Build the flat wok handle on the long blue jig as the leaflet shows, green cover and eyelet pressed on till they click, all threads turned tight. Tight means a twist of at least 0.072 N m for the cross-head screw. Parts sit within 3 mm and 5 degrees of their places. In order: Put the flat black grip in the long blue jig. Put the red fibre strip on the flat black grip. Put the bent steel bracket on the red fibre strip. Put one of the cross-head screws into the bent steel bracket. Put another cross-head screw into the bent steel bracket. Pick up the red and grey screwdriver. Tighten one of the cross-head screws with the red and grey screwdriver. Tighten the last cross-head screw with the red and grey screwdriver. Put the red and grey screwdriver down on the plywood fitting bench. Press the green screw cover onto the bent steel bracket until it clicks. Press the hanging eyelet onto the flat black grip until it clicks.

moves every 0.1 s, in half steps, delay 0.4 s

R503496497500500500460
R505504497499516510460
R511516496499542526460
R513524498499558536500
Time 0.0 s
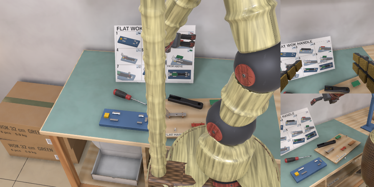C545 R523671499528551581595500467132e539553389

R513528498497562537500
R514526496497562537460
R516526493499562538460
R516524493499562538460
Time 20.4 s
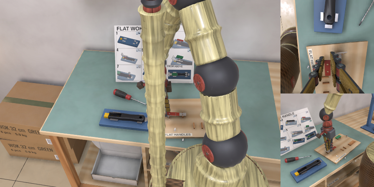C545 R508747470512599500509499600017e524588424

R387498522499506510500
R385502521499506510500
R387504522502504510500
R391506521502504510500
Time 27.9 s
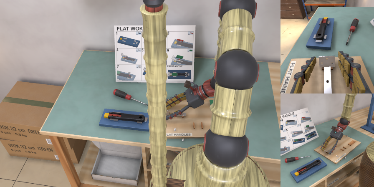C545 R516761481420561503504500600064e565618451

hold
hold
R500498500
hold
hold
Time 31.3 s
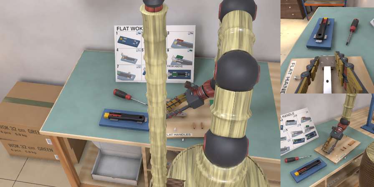C545 R515759481420560503504500600044e564618448

R395478503499504502500
R395480503502506501500
R397484502502506501500
R397488502502506501500
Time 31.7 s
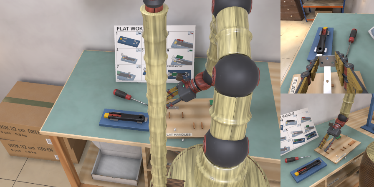C545 R501748481421561505506500600044e551608440

R397494504500506503500
R397500504500506503500
R395506503502506501500
R395510503502506501500
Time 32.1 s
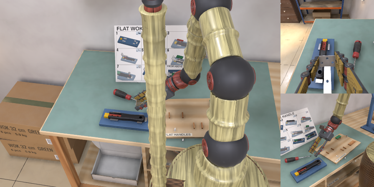C545 R480745482422562508510500600044e540606437

R401514503500506500500
R415518501500506500500
R446528502
R479538500
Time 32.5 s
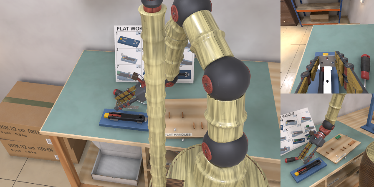C545 R457746483422561511513500599044e527608436

R497526500
hold
hold
hold
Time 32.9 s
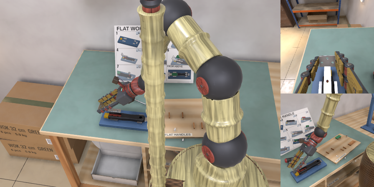C545 R438752484422561513517500599044e514615437

R501504498
R501510498
R503508497
R503500497503502500500
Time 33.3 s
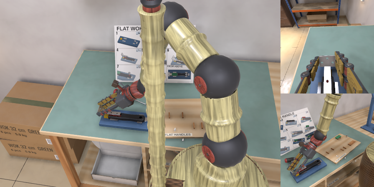C545 R438755484422561513517500599044e513617437

hold
R501496498500500500500
hold
hold
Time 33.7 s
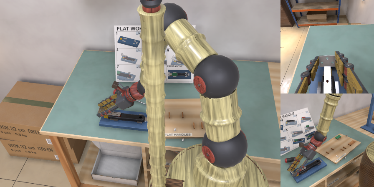C545 R438757484422561514517500599044e513618438

R503498497
R503502497
R503506497
R504508498
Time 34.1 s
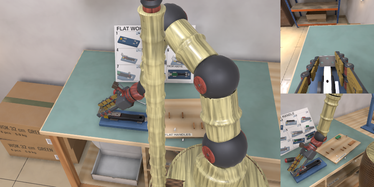C545 R438757484422561514517500598044e513618438

R504506498
R504502498
hold
R503502497
